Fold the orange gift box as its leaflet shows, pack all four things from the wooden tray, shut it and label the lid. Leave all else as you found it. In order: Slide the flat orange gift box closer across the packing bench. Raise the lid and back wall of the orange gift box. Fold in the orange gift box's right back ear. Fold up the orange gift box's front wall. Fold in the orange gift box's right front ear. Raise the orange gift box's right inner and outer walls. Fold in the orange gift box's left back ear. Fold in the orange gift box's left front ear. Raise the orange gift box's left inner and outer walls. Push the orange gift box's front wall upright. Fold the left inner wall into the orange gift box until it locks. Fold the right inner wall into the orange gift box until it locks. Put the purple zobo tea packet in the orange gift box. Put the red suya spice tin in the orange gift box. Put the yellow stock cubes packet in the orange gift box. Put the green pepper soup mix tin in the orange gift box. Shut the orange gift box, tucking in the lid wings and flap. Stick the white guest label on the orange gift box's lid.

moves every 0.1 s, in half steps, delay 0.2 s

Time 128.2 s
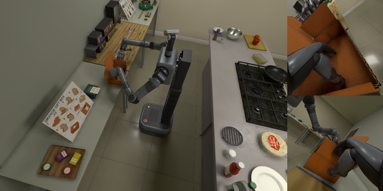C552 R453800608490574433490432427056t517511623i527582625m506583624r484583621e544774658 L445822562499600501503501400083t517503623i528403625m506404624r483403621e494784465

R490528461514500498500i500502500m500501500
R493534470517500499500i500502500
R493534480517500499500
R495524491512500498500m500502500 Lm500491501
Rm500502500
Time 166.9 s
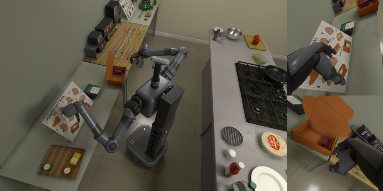C552 R491782583500600500404500527036t517521623i526573624m506573625r485574621e601720556 L389769402504600493547492412087t516505624i528402625m506402625r483402621e461770352

L476564358503486503500
L482566358503486503500
L488570358503486503500
L495574360501486502500
L500574364501486502500
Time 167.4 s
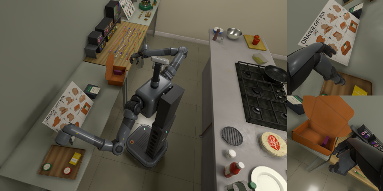C552 R491782583500600500404500527036t517521623i526573624m506573625r485574621e601720556 L381785366501600498557498418087t516505624i528402625m506402625r483402621e470776351

L504570371500486500500
L507562384500488500500
L508550407498492501500
L505536438498494501500
L504520471
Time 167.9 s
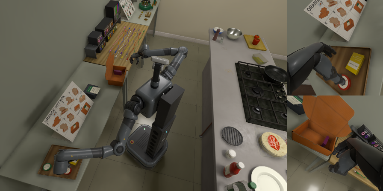C552 R491782583500600500404500527036t517521623i526573624m506573625r485574621e601720556 L381803331500600501566500425087t516505624i528402625m506402625r483402621e470774350

hold
L502500499
hold
hold
hold
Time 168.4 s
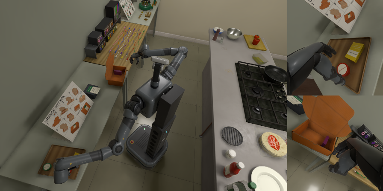C552 R491782583500600500404500528036t517521623i526573624m506573625r485574621e601720556 L382808323500600500568500427087t516505624i528402625m506402625r483402621e469772350

L502502499
hold
L502500499
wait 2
L500518500i500501500m500502500r500503500
L502538499t500494500i499507500m500507500r501508500
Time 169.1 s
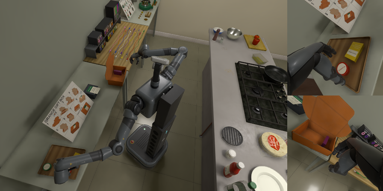C552 R491782583500600500404500528036t517521623i526573624m506573625r485574621e601720555 L382808323500600500568500427087t516505624i528402625m506402625r483402621e469772349

L502548499t500489500i499511500m500512500r501513500
L500546500i499511500m500512500r501513500
L500540500t500491499i499511500m500512500r501512500
L500526500t500491500i499511500m500512500r501511500
L500512500t500490500i499510500m500510500r500505500
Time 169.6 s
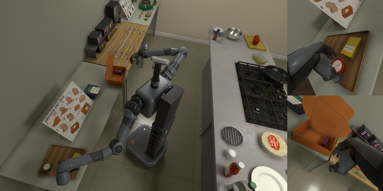C552 R491782583500600500404500527036t517521623i526573624m506573625r485574621e601720556 L382818323500600500568500427063t517494624i527415625m506415625r484417621e469775351

Lt500490500i500505500m500505500r500504500
Lt500500499i500500499m500500499r500504500
Lt501497499i500502499m500501499
Lt501493499i500505499m500503499
Lt501491500
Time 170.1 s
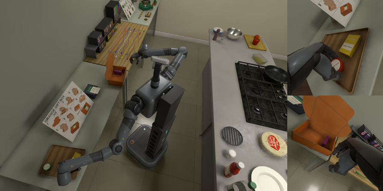C552 R491782583500600500404500528036t517521623i526573624m506573625r485574621e601720556 L382821323500600500568500427049t516488623i526423625m506422624r485427621e468776352

Lt500489500i500506500m500506500r500502500
Lr500503500
Li499507499m500506499
L500496500t501489499
L500472500
L501444502e508482485
L501432510
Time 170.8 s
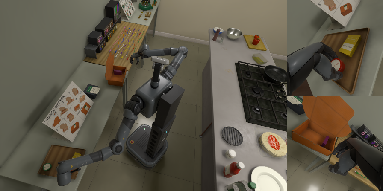C552 R491782583500600500404500528036t517521623i526573624m506573625r485574621e601720556 L382821323500600500568500427046t516487624i526426625m506423625r485431621e468776352

L502434521
L499448543
L499462564
L498470591
L499470613
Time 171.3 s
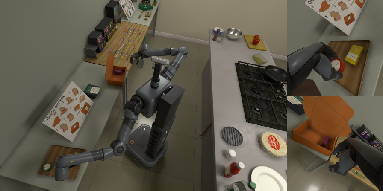C552 R491782583500600500404500527036t517521623i526573624m506573625r485574621e601720556 L382805328500600500568500427046t516487624i526426625m506424625r485431621e472773349

L499468626
L499468629
L499468629502500499500
L499468629
L501468628
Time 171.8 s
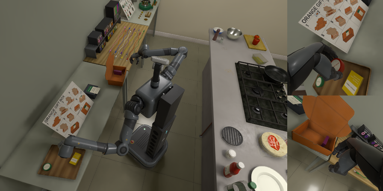C552 R491782583500600500404500528036t517521623i526573624m506573625r485574621e601720555 L382796361500600499568500427046t516487624i526426625m506424625r485431621e476782352

L502470629
L506470631
L509472628
L512474629502502499500
L513474630
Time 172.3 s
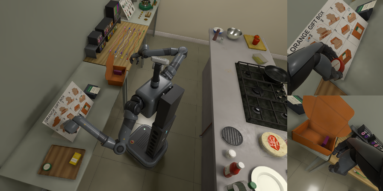C552 R491782583500600500404500528036t517521623i526573624m506573625r485574621e601720555 L382788393500600499568500427046t516487624i526426625m506424625r485431621e472783355

L516476630501502502500
L518476629501502502500
L522478628
L526480627502502499500
L532484628502504499500
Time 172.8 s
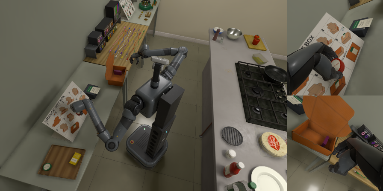C552 R491782583500600500404500528036t517521623i526573624m506573625r485574621e601720555 L386781429500600499567500426046t516487624i526426625m506424625r485431621e458779359

L535486628
L539490627501502502500
L545492624503504500500
L555498621503504500500
L560502617
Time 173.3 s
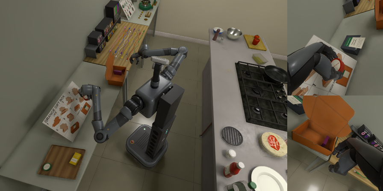C552 R491782583500600500404500528036t517521623i526573624m506573625r485574621e601720555 L396777463500600499566499425046t516487624i526426625m506424625r485431621e439770370

L567510613503502500500e459514595
L575516610502504499500
L584524602
L589530595502500499500
L592536587502496499500
